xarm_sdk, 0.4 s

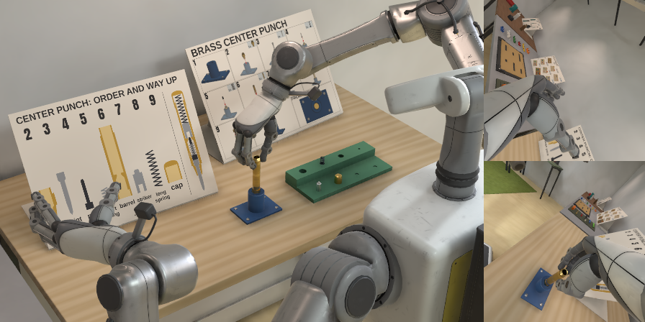R 591 -15 138, 1 -1 -100, 1 100 -1, 18, tips 16 34 133, 26 67 135, 7 67 135, -11 47 60. L 399 491 362, 91 -40 7, -41 -90 12, 104, tips 9 10 133, 25 -112 135, 6 -113 135, -11 -113 131. Base. Camera -580 886 1072, 68 -50 -54, -60 -80 -1
right.set_servo_cartesian([591.5, -15.4, 137.7, -179.3, 0.4, 179.6])
right.set_gripper_position(144)
right.move_thumb(15.8, 33.6, 133.3)
right.move_index(25.7, 67.5, 134.7)
right.move_middle(6.7, 67.3, 134.6)
right.move_ring(-10.9, 47.1, 60.0)
left.set_servo_cartesian([399.3, 490.8, 362.5, 59.8, -81.7, 96.2])
left.set_gripper_position(850)
left.move_thumb(8.8, 9.9, 133.1)
left.move_index(24.9, -112.5, 134.8)
left.move_middle(6.5, -112.5, 135.3)
left.move_ring(-11.4, -113.3, 131.3)
base.move(0.0, 0.0, 0.0)

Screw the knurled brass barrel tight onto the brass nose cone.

right.set_servo_cartesian([591.6, -12.5, 137.3, -179.8, 0.0, 232.0])
right.set_gripper_position(164)
right.move_thumb(16.3, 33.3, 133.3)
right.move_index(25.7, 68.5, 134.7)
right.move_middle(6.7, 69.3, 134.6)
right.move_ring(-10.8, 44.4, 66.2)
left.set_servo_cartesian([398.3, 492.9, 361.9, 58.8, -81.6, 97.2])
